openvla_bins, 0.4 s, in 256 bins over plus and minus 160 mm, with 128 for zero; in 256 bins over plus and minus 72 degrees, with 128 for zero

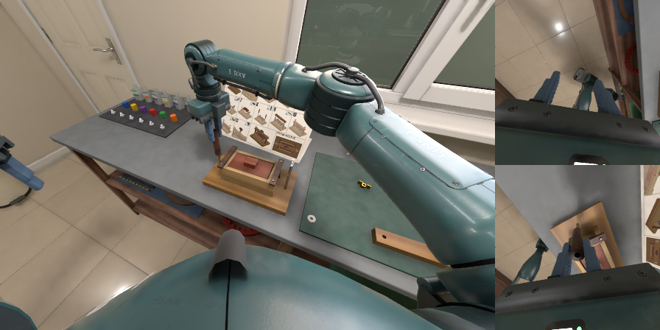R -102 -95 520, -1 70 72, 62 -56 55, 21. L -452 49 315, 1 70 72, 87 -36 34, 60. Base. Camera 479, 0 -69 -72

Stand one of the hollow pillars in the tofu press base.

128 154 155 128 128 128 0 128 128 128 128 128 128 138 128 128 128
